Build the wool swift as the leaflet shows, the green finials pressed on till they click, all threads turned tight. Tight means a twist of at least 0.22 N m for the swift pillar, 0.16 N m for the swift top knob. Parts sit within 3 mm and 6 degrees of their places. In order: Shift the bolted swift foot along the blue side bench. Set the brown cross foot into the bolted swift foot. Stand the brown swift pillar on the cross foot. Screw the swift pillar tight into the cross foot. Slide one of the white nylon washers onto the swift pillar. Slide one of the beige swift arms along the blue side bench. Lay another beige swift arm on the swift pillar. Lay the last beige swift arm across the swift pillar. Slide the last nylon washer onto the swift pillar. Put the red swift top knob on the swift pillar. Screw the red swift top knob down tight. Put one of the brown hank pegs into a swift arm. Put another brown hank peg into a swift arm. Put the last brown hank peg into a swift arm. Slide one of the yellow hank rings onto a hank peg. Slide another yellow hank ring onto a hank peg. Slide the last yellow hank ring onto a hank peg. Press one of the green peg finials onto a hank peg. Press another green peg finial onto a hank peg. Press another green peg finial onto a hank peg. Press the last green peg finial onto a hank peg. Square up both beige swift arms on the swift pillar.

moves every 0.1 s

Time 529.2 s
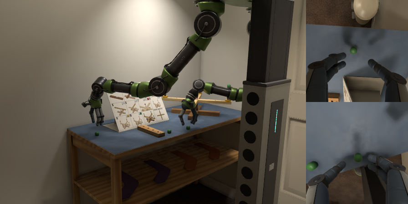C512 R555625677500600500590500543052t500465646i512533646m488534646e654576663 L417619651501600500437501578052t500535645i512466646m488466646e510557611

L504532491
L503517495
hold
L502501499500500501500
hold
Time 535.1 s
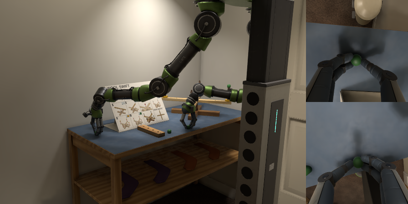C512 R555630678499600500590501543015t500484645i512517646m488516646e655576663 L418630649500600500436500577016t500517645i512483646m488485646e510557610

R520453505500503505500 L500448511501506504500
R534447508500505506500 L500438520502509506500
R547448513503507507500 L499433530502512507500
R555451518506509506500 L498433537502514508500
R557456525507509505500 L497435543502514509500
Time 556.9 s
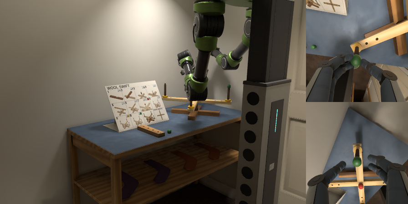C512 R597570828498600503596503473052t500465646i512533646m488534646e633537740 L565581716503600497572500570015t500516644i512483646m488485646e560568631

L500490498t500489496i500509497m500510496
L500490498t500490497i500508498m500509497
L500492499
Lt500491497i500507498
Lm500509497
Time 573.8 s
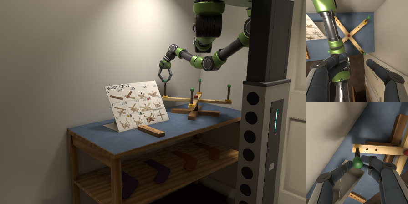C512 R524574787500600500599500489016t500483645i512517646m488514646e597537722 L599486752505598521586485549043t500531645i512470647m488470647e576506684

R500491490
hold
hold
hold
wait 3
R500500499
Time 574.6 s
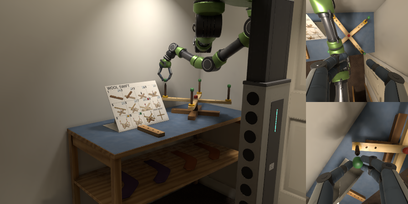C512 R524572785500600500599500489016t500483645i512517646m488514646e597538721 L599486752505598521586485549043t500531645i512470647m488470647e576506684

R500501500
R501503502
R501504503
R501505503
R501505503
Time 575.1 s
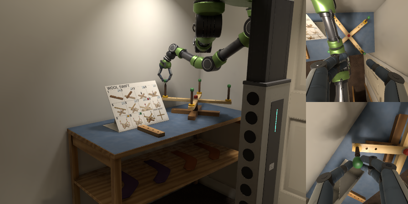C512 R524574787500600500599500489016t500483645i512517646m488514646e597537721 L599486752505598521586485549043t500531645i512470647m488470647e576506684

R501505502
R501505501
R501506500
R500506499
R500506499
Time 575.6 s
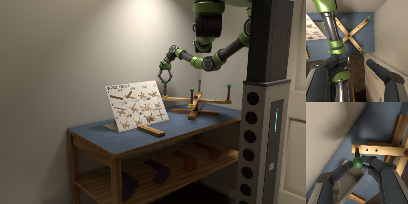C512 R524576788500600500599500489016t500483645i512517646m488514646e598537722 L599486752505598521586485549043t500531645i512470647m488470647e576506684

R500505498
R500506498
R500506498
R500506498
R500506498
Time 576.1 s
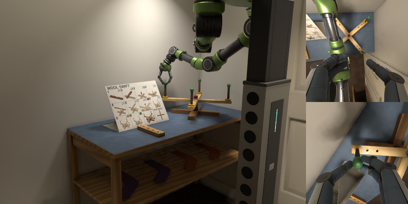C512 R524579788500600500599500489016t500483645i512517646m488514646e598538721 L599486752505598521586485549043t500531645i512470647m488470647e576506684

R500507498
R500507498
R500507498
R500506498
R500507498
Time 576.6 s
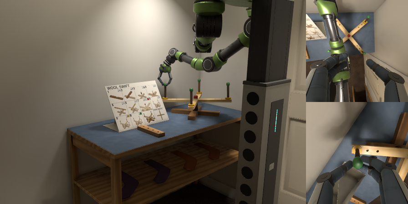C512 R524581788500600500599500489015t500483645i512517646m488514646e598538721 L599486752505598521586485549043t500531645i512470647m488470647e575506684

R500508498
R500499499
hold
hold
hold
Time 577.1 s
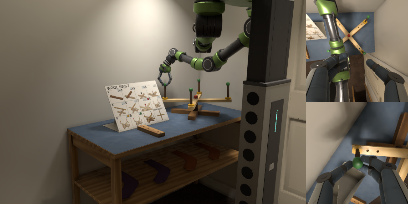C512 R524581788500600500599500489015t500483645i512517645m488514646e598538721 L599486752505598521586485549043t500531645i512470647m488470647e575506684

R501499498
hold
R501500497t500511496i500490497m500493498
R501503498t500521490i500482493m500485494
R500507498t500530483i500475488m500477490
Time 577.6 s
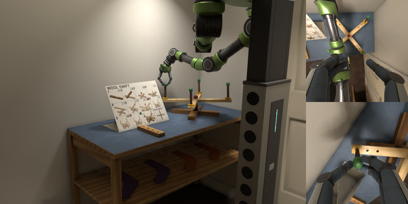C512 R524582788500600500599500489014t500484644i512516645m488514646e598538721 L599486752505598521586485549043t500531645i512470647m488470647e575506684

R500510498i500474488
R500512498
R501511498m500477490
R501510498
hold
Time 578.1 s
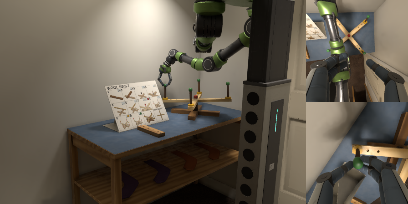C512 R524583788500600501599500489013t500485643i512516645m488513645e598538721 L599486751505598521586485549043t500531645i512470647m488470647e575506684

R501509498
hold
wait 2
R501505498t500525487i500476490m500479491
R501502498t500520491i500480492m500484493
R501499498t500515494i500484494m500487495
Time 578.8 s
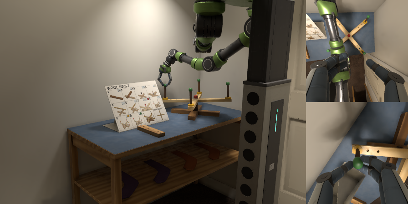C512 R524583788500600500599500489013t500484643i512516645m488513645e598538721 L599486752505598521586485549043t500531645i512470647m488470647e575506684

R501497498t500513496i500486496m500490497
R501495498t500511496i500488496m500492497
R501493498t500511497i500489497m500493498
R501491498t500510497i500490497m500494499
R501490498t500509497i500491497
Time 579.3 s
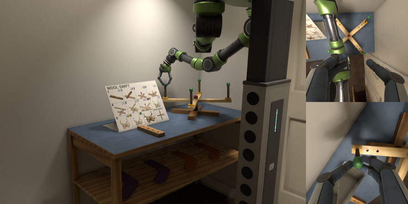C512 R524581788500600500599500489015t500483645i512516646m488514646e598538721 L599486752505598521586485549043t500531645i512470647m488470647e575506684

R500491498m500494498
Rt500508497i500491497
Rm500495498
Ri500492497
hold
hold
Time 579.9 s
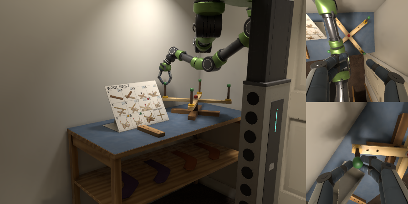C512 R524579788500600500599500489015t500483645i512516646m488514646e598538721 L599486752505598521586485549043t500531645i512470647m488470647e576506684

R501499500500501501500
R501499502500502501500t500507497
R502499503
R501499503500502500500
hold
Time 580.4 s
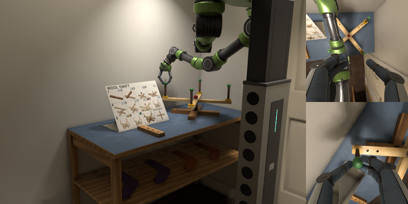C512 R524579789500600500599500487015t500482644i512516646m488514646e598537722 L599486752505598521586485549043t500531645i512470647m488470647e576506684

hold
hold
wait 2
R501499499500501500500
R501499500
hold
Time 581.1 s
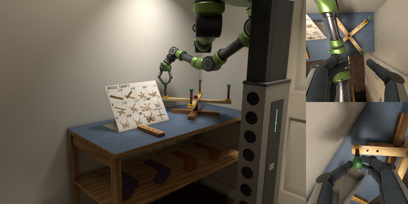C512 R524579789500600499599500486015t500482644i512516646m488513646e598537722 L599486752505598521586485549043t500531645i512470647m488470647e575506684

hold
hold
R500499498501499500500t500506498i500494498m500497499 Lt500505501i500496500m500496500
Rt500502500i500498500m500499500 Lt500513501i500488500m500487500
R500499498t500499500i500501500m500501500 Lt500518500i500483500m500482499
R500496498500501500500t500498500i500502500m500502500
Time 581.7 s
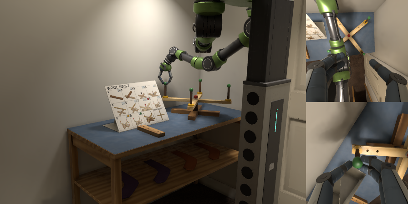C512 R524579790500600500599500486017t500481645i512517646m488514646e598537722 L599486752505598521586485549064t500541646i512460647m488460647e575506684

R501482498t500497500i500503500m500504500
R502465497t500496500i500504500m500505500 Lm500497500
R508448490t500487500i500513500m500516500
R515440481t500480500i500520500m500522500 Li500499500
R523439472t500475500i500525500m500527500
